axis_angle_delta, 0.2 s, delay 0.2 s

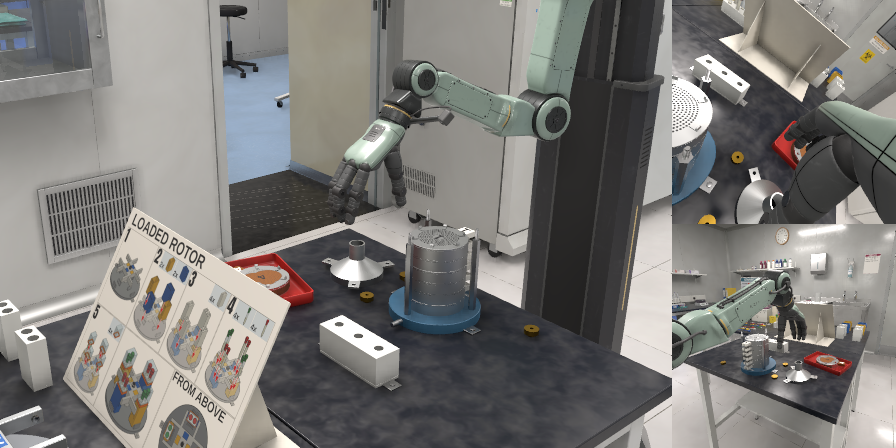R 551 -134 162, 0 3 -100, 98 -17 0, 115, tips 19 -14 147, 27 126 149, 5 125 150, -16 126 145. Base. Camera 1739 797 749, -70 -61 -38, -66 76 0

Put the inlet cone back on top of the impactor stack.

position: -0.5 -4.2 -5.8; rotation: -0.09 -0.01 1.00 14.2; gripper: 11.5; thumb: 0.0 -0.1 0.0; index: 0.0 0.1 -0.1; middle: 0.0 0.0 0.0; ring: 0.0 0.0 0.0
base: 0.0 0.0 0.0
